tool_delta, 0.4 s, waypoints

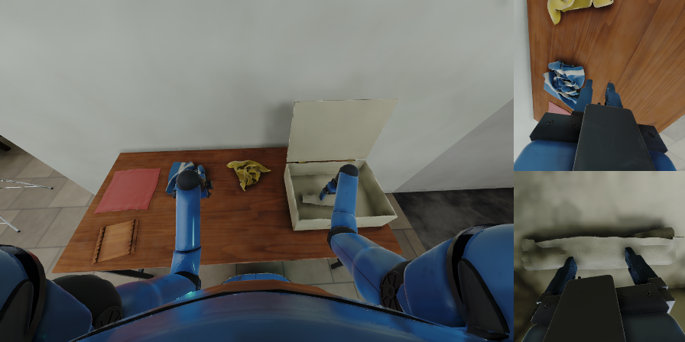R 399 826 440, -1 100 1, 100 1 9, 92. L -228 681 396, -1 93 37, 21 37 -91, 27. Base. Camera 874, 0 80 60, 100 0 0

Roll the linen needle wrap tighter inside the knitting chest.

R485500503500499500500 L501500500500500500500 B500500500
